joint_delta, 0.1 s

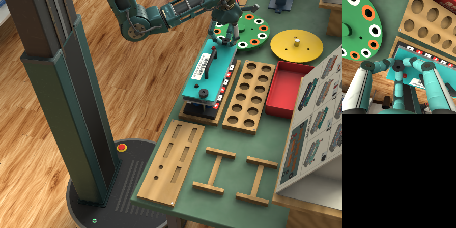R joints -26 7 102 30 -82 133, 396 212 120, -1 -1 -100, -24 -97 1, 23, tips 0 -20 152, 16 9 152, -18 10 151. Torso joints 803. Base. Camera 563 -1014 1114, -21 64 -74, 97 22 -8

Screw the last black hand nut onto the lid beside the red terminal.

R461469540361595738485t500504499i495497498m504498498 B500500500
